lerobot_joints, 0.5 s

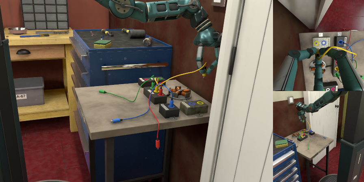R joints -6 53 44 -29 -62 -156, 693 -14 970, -3 -24 -97, -96 29 -4, 7, tips 0 -13 151, 8 5 150, -11 6 151. Torso joints 743. Base. Camera 338 -949 1246, 9 93 -36, 100 -9 3
{"j1.pos": -6.3, "j2.pos": 52.6, "j3.pos": 43.7, "j4.pos": -28.9, "j5.pos": -62.4, "j6.pos": -155.9, "grip.pos": 5, "thumb_x.pos": 0.0, "thumb_y.pos": -13.2, "thumb_z.pos": 151.4, "index_x.pos": 8.5, "index_y.pos": 4.9, "index_z.pos": 149.7, "middle_x.pos": -11.1, "middle_y.pos": 6.4, "middle_z.pos": 150.9, "t1.pos": 742.8, "forward.pos": 0.0, "left.pos": 0.0, "turn_left.pos": 0.0}

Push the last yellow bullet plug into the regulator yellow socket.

{"j1.pos": -6.3, "j2.pos": 52.6, "j3.pos": 44.9, "j4.pos": -28.6, "j5.pos": -63.4, "j6.pos": -156.6, "grip.pos": 8, "thumb_x.pos": 0.0, "thumb_y.pos": 8.1, "thumb_z.pos": 138.2, "index_x.pos": -15.2, "index_y.pos": -8.7, "index_z.pos": 131.1, "middle_x.pos": 15.0, "middle_y.pos": -8.7, "middle_z.pos": 131.7, "t1.pos": 693.5, "forward.pos": 0.0, "left.pos": 0.0, "turn_left.pos": 0.0}
